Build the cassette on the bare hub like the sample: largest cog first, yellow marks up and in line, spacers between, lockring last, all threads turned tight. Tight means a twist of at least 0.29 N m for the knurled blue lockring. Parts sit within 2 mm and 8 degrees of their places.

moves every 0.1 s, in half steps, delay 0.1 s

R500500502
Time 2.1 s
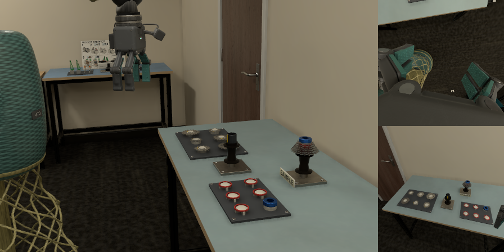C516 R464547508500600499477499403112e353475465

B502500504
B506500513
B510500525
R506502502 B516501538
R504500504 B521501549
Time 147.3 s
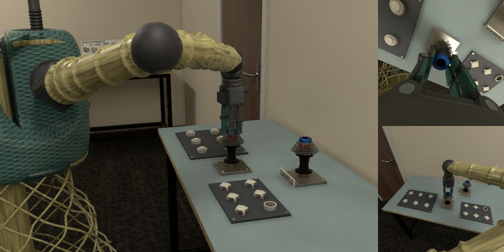C516 R536602592500600499531499405035e482523487

R500500502500602500500
R500500502500600500500
R500500502500588500500e498492500
R500500502500550500500
R500500502500516500500
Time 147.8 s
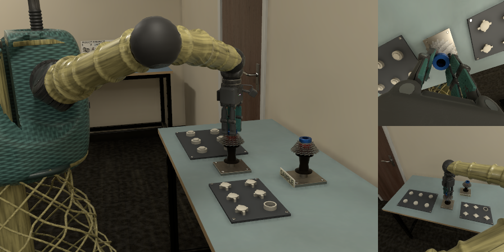C516 R536602592500600500447500415035e481520488

hold
hold
R500500500500500500513
hold
hold
hold
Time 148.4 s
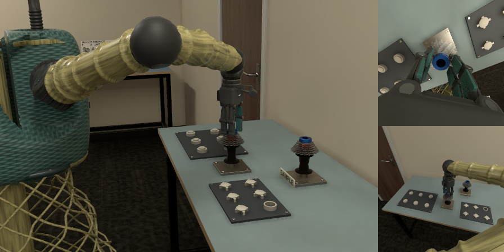C516 R536602592500600500445500416048e481520488

R498498502500488500500
R498498502500450500500
R500500502500414500500e502512496
R500500502500402500500
R500500500500400498500
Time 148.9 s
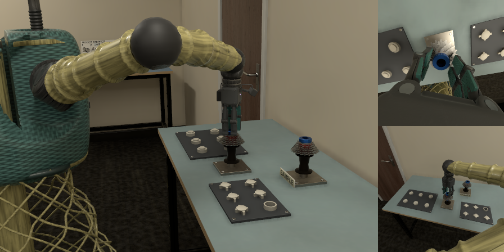C516 R536602593500600500477500403048e481521488

R500498500500398498500e500514494
R498498502500398500500
R500500502500400500500
R500500502500400500500e500512494
R498498500500400500500
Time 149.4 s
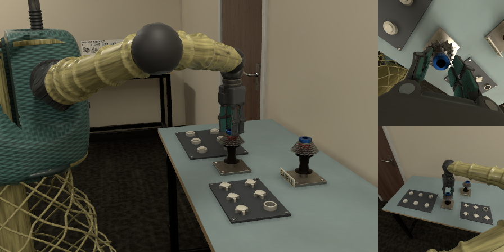C516 R536602593500600500566500425048e482523487

R500500500500400500500
R500500502500400498500e500510496
R500498502500400498500
R498498500500400500500
R500498500500400500500e502510498
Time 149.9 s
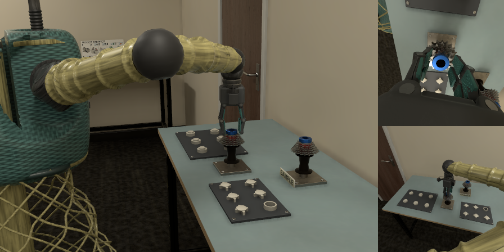C516 R536602593500600500599500510048e482526486

R500500502500398500500
R500500502500398500500
R500500502500400498500
R500498502502400498500e500512498
R498498500500400500500
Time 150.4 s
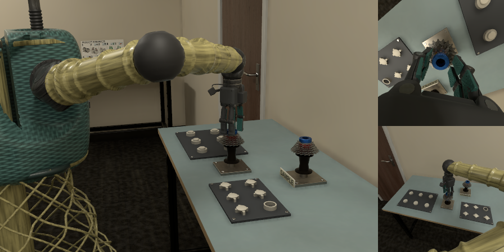C516 R536602593500600500549500587048e482527486

R500500500500400500500
R500500502500400500500e502510498
R498500502500412500500
R498500500500450500500
hold
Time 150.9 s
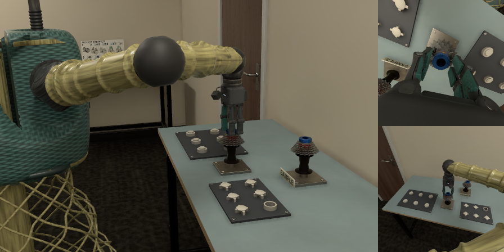C516 R536602593500600500461500592048e483530485

R500498502500498500500
hold
hold
R498500500500500500478
hold
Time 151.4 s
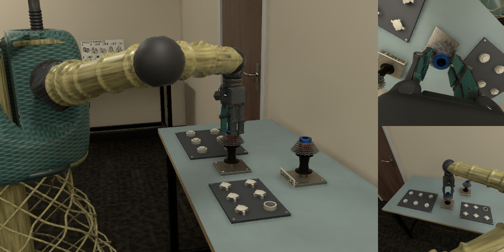C516 R536602593500600500455500589048e483530485

hold
hold
R500500502500514500500
R500500502500552500500
R500500502500586500500
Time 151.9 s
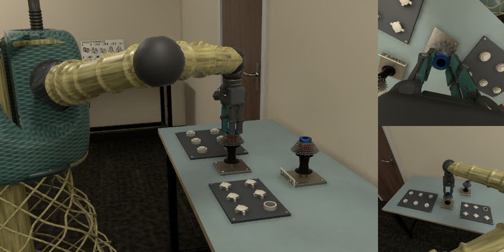C516 R536602593500600500463500593035e483530485

R500500502500598500500e500496502
R500500502500600500500
R500500502500600500500e500496502
R500500502500600500500
R500500502500600502500
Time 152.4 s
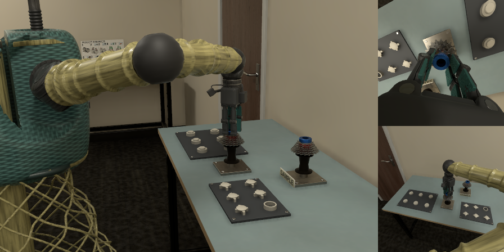C516 R536602592500600500552500585035e482528485

R500500502500602502500e502494504
R500500502500600500500
R500500502500600500500
R500500502500600502500e502492506
R500500504500600502500
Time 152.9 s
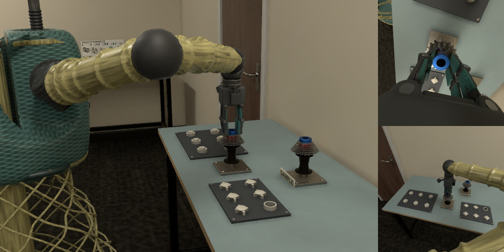C516 R536602592500600500600500507035e482526486

R500500504500600502500e502494504
R500500504500602500500
R500500502500602500500
R500500502500600500500e500494502
R500500502500602502500
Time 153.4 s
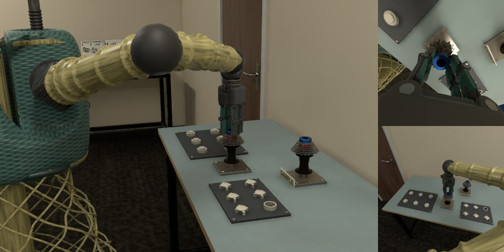C516 R536602592500600500564500423035e482524487

R500500502500602502500
R500500502500600500500e498492502
R500500502500600500500
R500500502500600500500
R500500502500588500500e498490502
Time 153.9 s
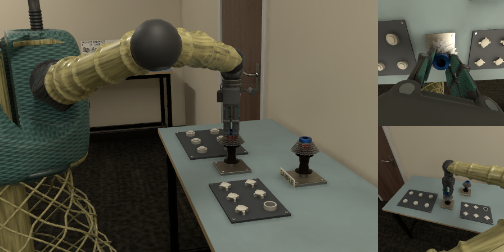C516 R536602592500600500474500403035e481521487

R500500502500550500500
R498500502500516500500
hold
hold
R498500502500500500513
hold
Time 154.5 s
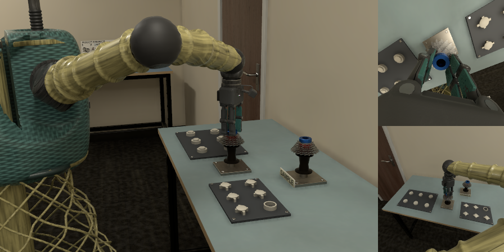C516 R536602592500600500445500416035e481520488

hold
hold
R500498500500486500500
R500498500500450500500
R500500500500416500500e502514496
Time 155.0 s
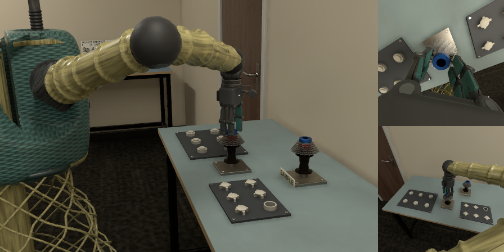C516 R535602593500600500448500414048e481520488

R500500502500400500500
R500500502500400500500
R500498502500400498500e502514496
R500498500500400498500
R500500500500400500500
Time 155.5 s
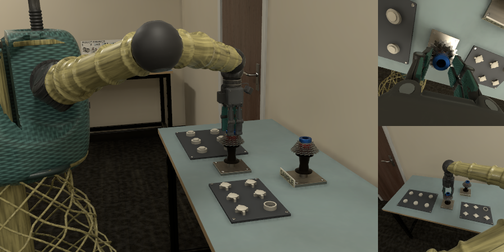C516 R536602593500600500533500406048e482523487

R500500500500400500500e502512498
R498500502500398500500
R498500502500400498500
R500498502500400498500e500510496
R500498502500400500500
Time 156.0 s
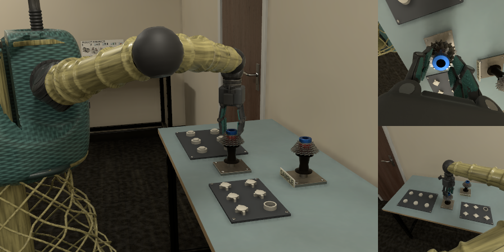C516 R536602592500600500596500472048e482525486

R500500500500400500500
R500500500500400500500e500512494
R498498502500400500500
R500500502500400500500
R500500502500400498500
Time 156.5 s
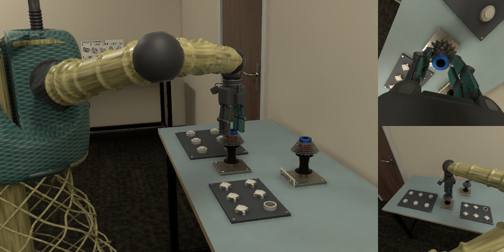C516 R536602593500600500578500562048e482528486

R500498500502400498500e498512496
R498498500500400500500
R500500500500400500500
R500500502500400500500e502510498
R498498502500412500500
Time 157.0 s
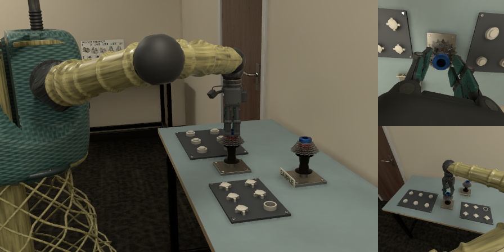C516 R536602592500600500495500600048e482529486

R498500500500450500500
R500500502
hold
hold
R498498500500500500478
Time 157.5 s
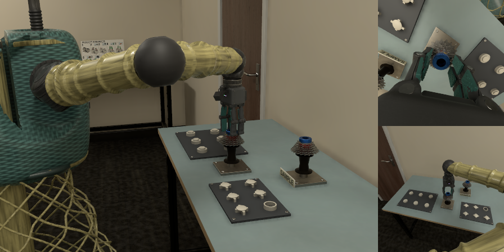C516 R536602593500600500455500589048e483530486

hold
hold
hold
R500500502500514500500
R500500502500552500500
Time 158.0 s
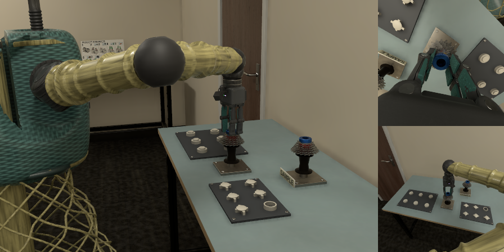C516 R536602593500600500455500589035e483530485

R500500502500586500500
R500500502500598500500e498498498
R498500502500600500500
R498500502500602500500
R498500502500602500500e500494502
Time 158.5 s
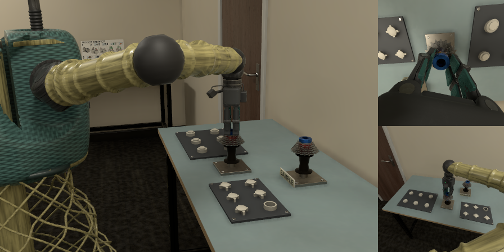C516 R536602592500600500526500597035e482529485

R498500502500602502500
R498500502500602502500
R498500502500600502500e500496502
R498500502500600502500
R498500502500602502500
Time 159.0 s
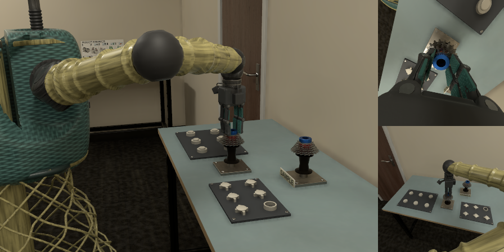C516 R536602592500600500594500534035e482527486

R498500504500602502500e502492506
R500500504500602502500
R500500502500602502500e502494504
R498500502500602502500
R498500502500600502500
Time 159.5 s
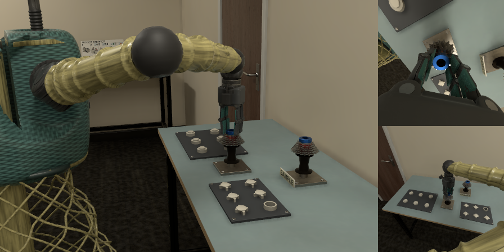C516 R536602592501600500581499442035e482525486

R498500502500600502500e500492504
R498500502500602502500
R498500502500598502500
R498500502500590500500e500494502
R498500502500578500500
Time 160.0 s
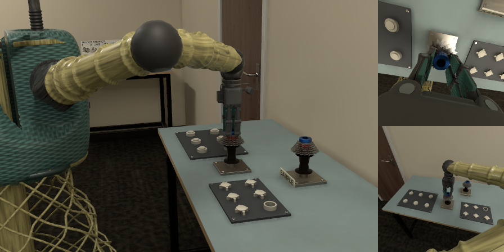C516 R536602592500600500500500400035e481521487

R498500502500566500500
R498500502500556500500
R498500502500544500500e498500498
R498500500500536502500
R498500500500530502500
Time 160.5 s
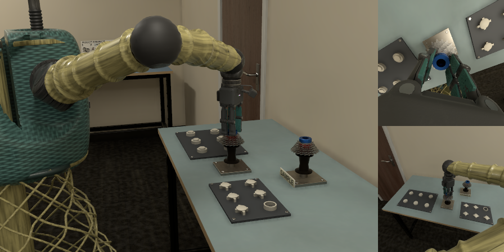C516 R536602592501600500444500417035e481520488

R498500502500522500500
R498500502500510500500
hold
hold
R498500500500504500500
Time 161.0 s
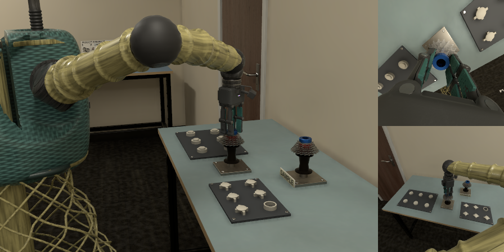C516 R536602592500600500431500427035e481519488

R498500500500510500500
R498500500500512500500
R498500500500510500500
hold
hold
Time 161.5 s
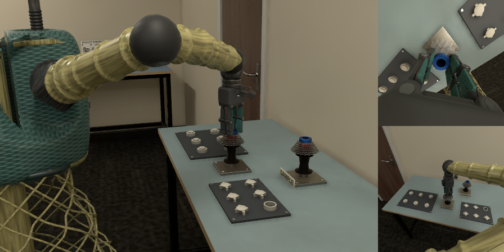C516 R536602592500600500426500433035e481519488

R498500502500506500500
R498500502500512500500
R498500500500512500500
R498500500500508500500
R498500500500504500500
